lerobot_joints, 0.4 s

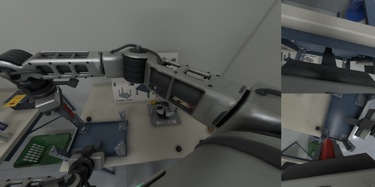R joints 87 -14 -84 62 -96 94 157, 426 139 176, 1 0 -100, -99 -15 -1, 29. L joints 64 39 -124 134 -10 -77 101, 318 81 18, 67 -27 -70, 37 93 0, 0. Torso joints 485. Base. Head -26 46. Camera 112 -35 500, 63 -30 -72, -44 -90 0
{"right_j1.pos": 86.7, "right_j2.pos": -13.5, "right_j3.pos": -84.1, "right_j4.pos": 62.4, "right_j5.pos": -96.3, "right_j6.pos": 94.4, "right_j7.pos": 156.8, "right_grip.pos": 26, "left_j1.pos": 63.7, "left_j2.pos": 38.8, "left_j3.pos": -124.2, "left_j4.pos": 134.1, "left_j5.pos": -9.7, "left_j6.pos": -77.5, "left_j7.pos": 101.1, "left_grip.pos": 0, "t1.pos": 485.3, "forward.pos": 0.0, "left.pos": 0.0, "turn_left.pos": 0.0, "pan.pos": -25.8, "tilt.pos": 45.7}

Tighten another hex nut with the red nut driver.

{"right_j1.pos": 86.6, "right_j2.pos": -13.5, "right_j3.pos": -83.9, "right_j4.pos": 62.2, "right_j5.pos": -96.0, "right_j6.pos": 94.5, "right_j7.pos": 156.5, "right_grip.pos": 42, "left_j1.pos": 63.6, "left_j2.pos": 38.7, "left_j3.pos": -124.3, "left_j4.pos": 133.6, "left_j5.pos": -9.2, "left_j6.pos": -77.1, "left_j7.pos": 101.1, "left_grip.pos": 0, "t1.pos": 485.0, "forward.pos": 0.0, "left.pos": 0.0, "turn_left.pos": 0.0, "pan.pos": -25.9, "tilt.pos": 45.6}
